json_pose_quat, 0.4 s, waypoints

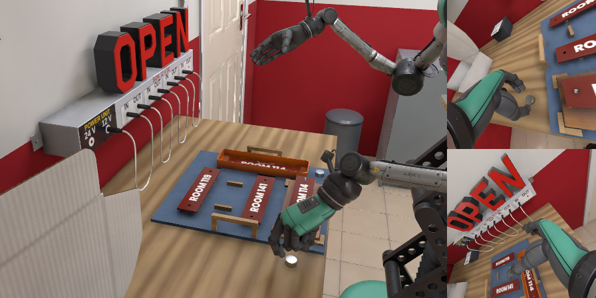R 557 -177 318, 29 87 -39, 86 -42 -31, 96, tips 15 -12 123, 21 106 124, 4 106 125, -13 107 122, -28 104 102. L 392 365 46, 1 0 -100, -91 -42 -1, 38, tips 15 -21 124, 23 -73 125, 6 -73 125, -10 -40 67, -21 -39 60. Base. Camera 360 1083 633, 23 -86 -45, -96 -26 2
{"right": {"position": [0.557, -0.177, 0.318], "rotation": [0.394, -0.749, -0.369, -0.385], "gripper": 0.096, "thumb": [0.015, -0.012, 0.123], "index": [0.021, 0.106, 0.124], "middle": [0.004, 0.106, 0.125], "ring": [-0.013, 0.107, 0.122], "little": [-0.028, 0.104, 0.102]}, "left": {"position": [0.392, 0.365, 0.046], "rotation": [0.002, -0.843, 0.538, -0.005], "gripper": 0.038, "thumb": [0.015, -0.021, 0.124], "index": [0.023, -0.073, 0.125], "middle": [0.006, -0.073, 0.125], "ring": [-0.010, -0.040, 0.067], "little": [-0.021, -0.039, 0.060]}, "base": [0.000, 0.000, 0.000]}

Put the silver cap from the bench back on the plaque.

{"left": {"position": [0.392, 0.364, 0.029], "rotation": [0.000, -0.843, 0.538, -0.001], "gripper": 0.026, "thumb": [0.015, -0.028, 0.124], "index": [0.023, -0.065, 0.125], "middle": [0.006, -0.064, 0.125]}}
